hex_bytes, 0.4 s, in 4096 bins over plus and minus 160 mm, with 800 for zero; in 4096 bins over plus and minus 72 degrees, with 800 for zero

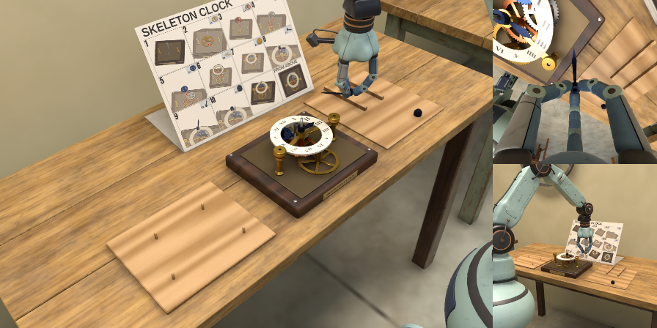R 211 614 942, 0 100 1, 65 -1 76, 10, tips 0 -13 146, 12 7 146, -11 6 146. Base. Camera 758, -2 66 75, 100 3 0

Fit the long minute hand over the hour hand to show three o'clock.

8D03A7783805801AC0FFF800800800800800800800800800800800800
